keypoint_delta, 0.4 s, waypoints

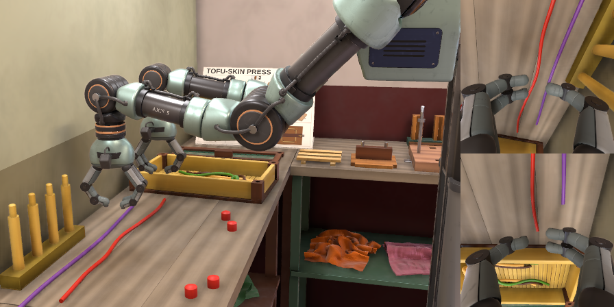R -176 395 1306, 1 100 -1, -97 1 23, 24, tips 0 -21 130, 12 20 131, -12 20 130. L -239 396 1068, 0 100 0, -100 0 2, 24, tips 0 21 129, 12 -20 131, -12 -20 130. Base. Camera 1278, 0 26 97, 100 0 0

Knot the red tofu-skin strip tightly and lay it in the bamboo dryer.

R511579498489502502478496493t500500500i500500500m500500500 L503579498512501504502499496t500500500i500500500m500500500 B500500500
